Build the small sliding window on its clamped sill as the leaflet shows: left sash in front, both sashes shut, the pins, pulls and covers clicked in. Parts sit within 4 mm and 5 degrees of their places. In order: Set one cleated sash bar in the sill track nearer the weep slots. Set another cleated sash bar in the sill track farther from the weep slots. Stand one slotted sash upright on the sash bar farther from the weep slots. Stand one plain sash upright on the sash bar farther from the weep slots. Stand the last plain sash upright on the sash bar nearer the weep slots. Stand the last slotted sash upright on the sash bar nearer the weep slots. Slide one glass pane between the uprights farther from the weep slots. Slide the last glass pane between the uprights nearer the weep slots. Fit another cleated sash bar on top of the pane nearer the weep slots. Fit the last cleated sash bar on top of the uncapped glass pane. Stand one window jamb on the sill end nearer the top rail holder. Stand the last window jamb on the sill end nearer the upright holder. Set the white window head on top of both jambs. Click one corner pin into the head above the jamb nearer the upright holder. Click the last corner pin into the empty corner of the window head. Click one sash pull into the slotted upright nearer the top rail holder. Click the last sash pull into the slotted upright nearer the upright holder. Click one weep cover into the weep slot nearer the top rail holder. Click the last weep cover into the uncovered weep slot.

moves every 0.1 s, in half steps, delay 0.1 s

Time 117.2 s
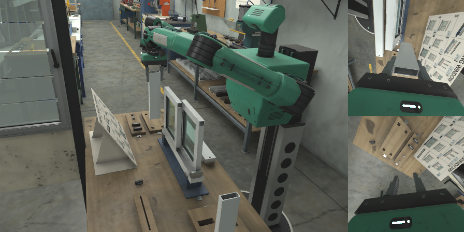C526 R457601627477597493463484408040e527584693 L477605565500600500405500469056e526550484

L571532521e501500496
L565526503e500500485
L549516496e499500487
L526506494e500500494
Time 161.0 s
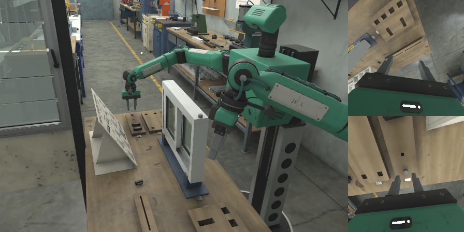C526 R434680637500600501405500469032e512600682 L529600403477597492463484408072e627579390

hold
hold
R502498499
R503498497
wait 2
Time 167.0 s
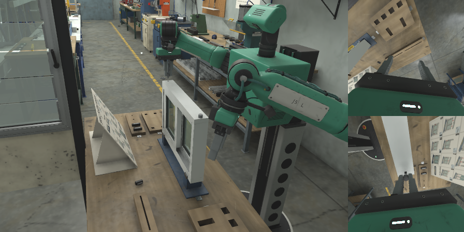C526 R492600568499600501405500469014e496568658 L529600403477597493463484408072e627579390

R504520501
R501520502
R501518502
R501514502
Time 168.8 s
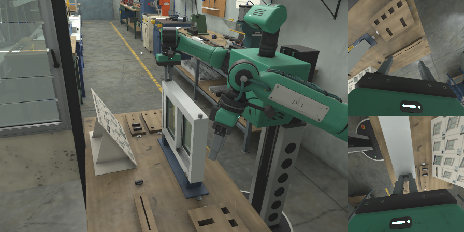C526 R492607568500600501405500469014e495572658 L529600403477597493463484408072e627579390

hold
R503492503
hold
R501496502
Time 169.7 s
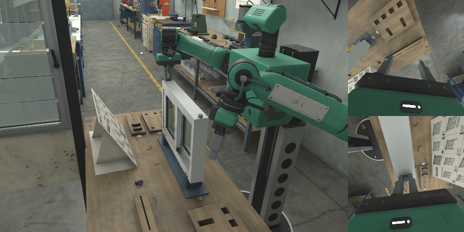C526 R492607568499600501405500469014e495571659 L529600403477597493463484408072e627579390

hold
hold
hold
hold
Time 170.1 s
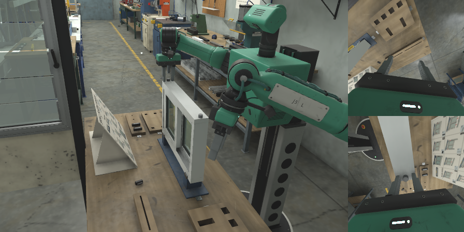C526 R492607568500600501405500469032e495571659 L529600403477597493463484408072e627579390

hold
R501482502
R501464502
R503456503
R503462503
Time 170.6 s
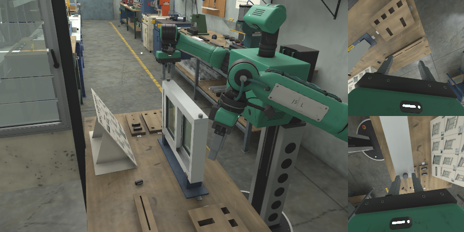C526 R492603568500600501405500469032e496570658 L529600403477597492463484408072e627579390

R501476502
hold
R501498502
hold
B499500500
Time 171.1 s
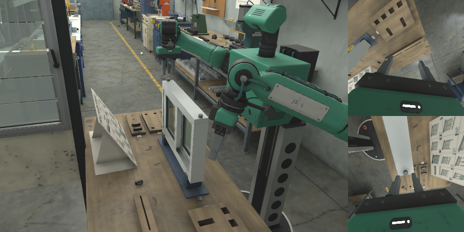C526 R492599568500600501405500469032e496568657 L529600403477597493463484408072e627579390

B492500500
B478500500
B462500501
B449499501
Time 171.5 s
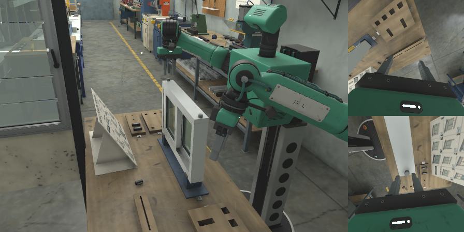C526 R494599569500600501405500469032e499568659 L531601403477597493463485408072e631579391

B443499501
B442500500
B447500501
B457500501
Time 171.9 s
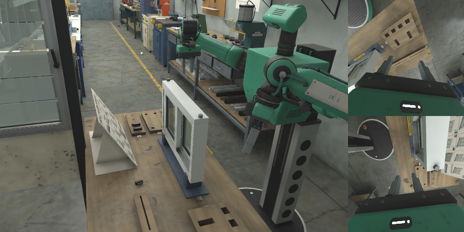C526 R519598577499600501405499469032e521568666 L556599411476597492464484408072e653580398

B471500501
B487500500
hold
hold
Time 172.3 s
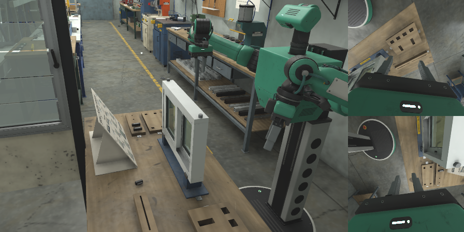C526 R531598580499600501405499469032e533568669 L568600415476597492464484408072e666579402

hold
hold
hold
hold
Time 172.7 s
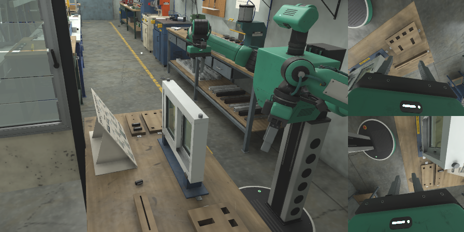C526 R529599580500600501405500469032e533568669 L567600414477597492464484408072e666579402

hold
hold
hold
hold
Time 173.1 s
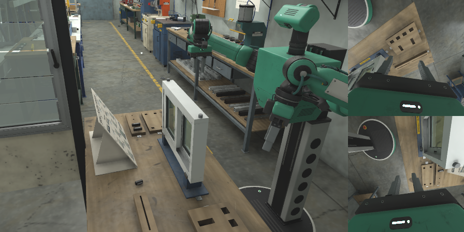C526 R530599580500600501405500469032e533568669 L567600415477597492464484408072e666579402

R495508517 L494498521
R487522534 L482498543500502500500
R480536561 L467498572499512496500
R476544583 L455496593498524493500
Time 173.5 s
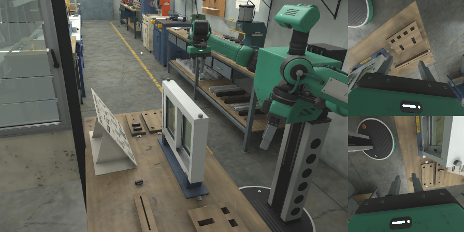C526 R528601583499600501405500469032e534570672 L565600418477597493463484408072e663578402

R474550592 L452496603498530491500e421454508
R469552587500500500534 L453496606500530492504e418452513
R456556573 L454496602500530492500e412454518
R441560557 L453496599500530492500e407458523
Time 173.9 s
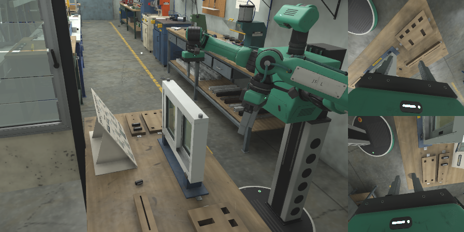C526 R522611600500600501405500469034e544579687 L555600439482598495445486417076e648569404

R428564537 L451496599500530492500e405462529
R422564523499500502500 L451496601500532492500e404464535
R418564511 L451498601500532492500e402468540
R417560503 L453496599500530494500e403472547
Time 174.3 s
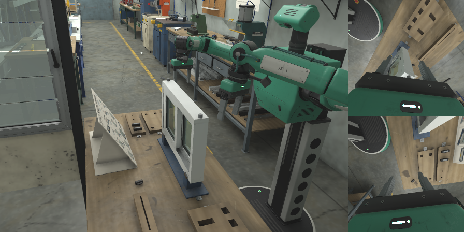C526 R508625609500600501405500469066e547585692 L545600460488599499428490432076e628561410

R415560494 L453496599500530494500e403476553
R414558490 L454496597500530492500e404478559
R415560484 L454496597500530492500e406482566
R419562478 L452496597500530492500e409486571
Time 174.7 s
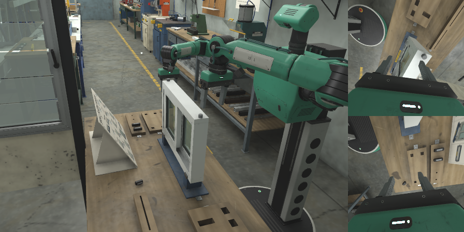C526 R490638610500600501405500469066e542589686 L534599481494600500414495450076e608555421

R422564473 L451496599500526494500e412490576
R424564467 L451496599499522496500e417494579
R427566464 L454498597501512498500e425494581
R430568459 L452500597e430496583
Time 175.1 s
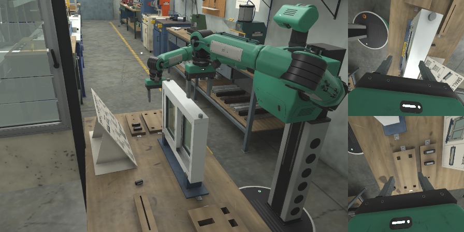C526 R473653605500600501405501469066e533594676 L523599502499600500405499468076e590552437

R434568453 L452500597e436498586
R437568450 L454502597e439504591
R443566450 L455504598e444506595
R451562450 L455504598e447508600
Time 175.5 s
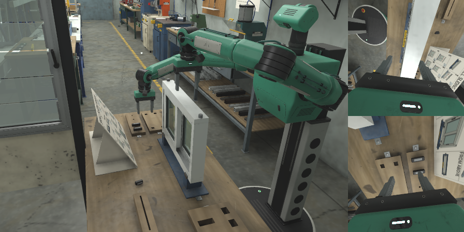C526 R458668598500600501405501469066e525600660 L512599523500600500405500469076e576551455

R466546458 L455506600e452512603
R479530470 L457508598e457516607
R490510483 L460510595e464520606
L464510588e471522602
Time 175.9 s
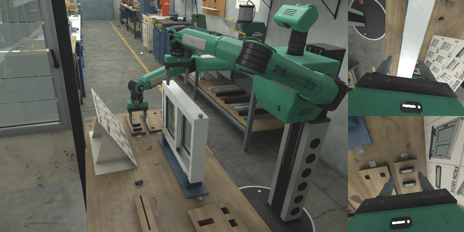C526 R449679590500600501405500468066e521606647 L502601545500600500405500469076e566552476

R503496497 L474508568
L484506543
L493502519
R503496495
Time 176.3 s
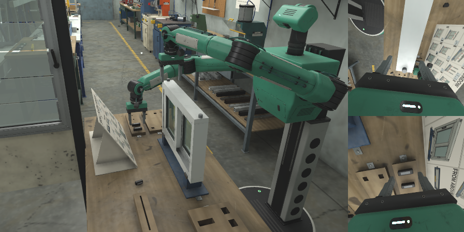C526 R449680590500600501405500468066e521606647 L496603560500600500405500469076e562556493

hold
hold
hold
hold
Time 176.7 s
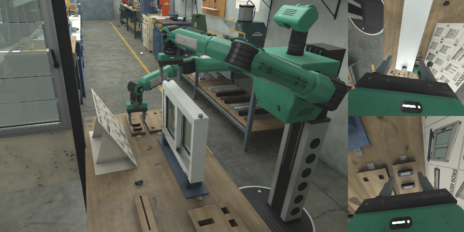C526 R449680589500600501405500468066e521606646 L495603561500600501405500469076e562556494

R502496499 L505498497
R503494497 L505498495
hold
hold
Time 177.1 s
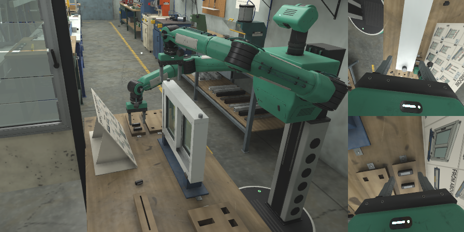C526 R449679589500600501405500469066e521606646 L496603561500600500405500469076e562556494

hold
R506516500502502499500 L503508497
R509536498 L503520495500502500500
R507544498 L502532494
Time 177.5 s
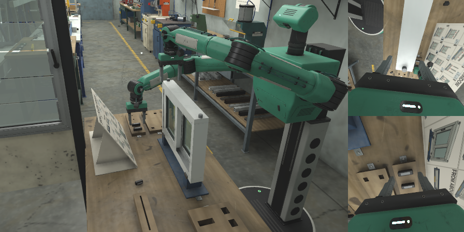C526 R449680589500600501405500469066e520606646 L496604560499600500405500469076e562556494

R502536499 L503534497
R502522501 L504530499
L504522499
L504512499e497506505
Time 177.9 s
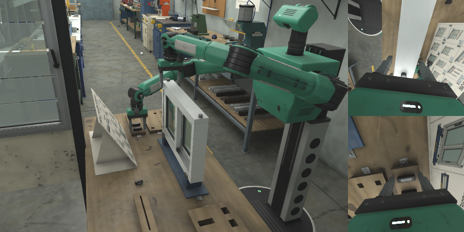C526 R450689589501600502405501469066e521610644 L495611560500600501405500470076e561560492

hold
hold
R502498499500500500474
hold
